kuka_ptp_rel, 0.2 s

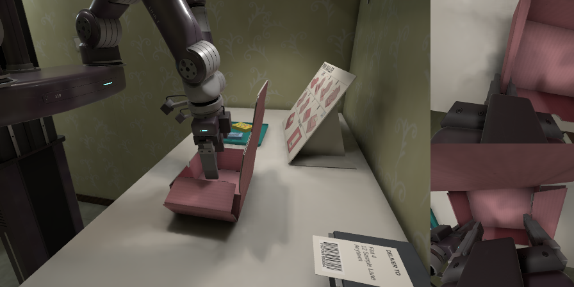R joints -15 45 19 88 31 24 -20, 485 -28 107, 5 23 -97, 12 -97 -22, 90. L joints -11 47 30 89 -7 14 18, 434 122 31, 0 3 -100, 1 -100 -3, 13. Torso joints 816. Base. Camera 647 -552 365, -27 89 -37, 96 28 -3

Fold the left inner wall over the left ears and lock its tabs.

R: PTP_REL {A1 -0.15, A2 4.28, A3 1.55, A4 -6.49, A5 14.86, A6 3.62, A7 -4.16}
R: GRIP(92.6)
L: PTP_REL {A1 -0.01, A2 -0.06, A3 0.04, A4 0.06, A5 -0.05, A6 -0.06, A7 0.06}
L: GRIP(0.0)
